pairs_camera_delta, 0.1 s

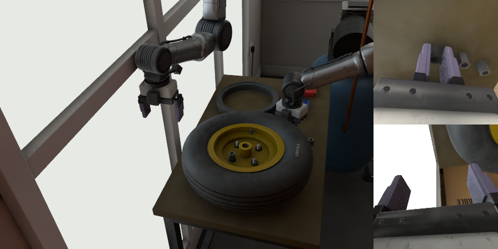R -70 -33 1053, 10 80 59, 94 12 -32, 94. L 373 11 1308, 10 81 59, 72 35 -60, 18. Camera 837, -10 -80 -59

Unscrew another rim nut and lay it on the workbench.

L: grip=+12
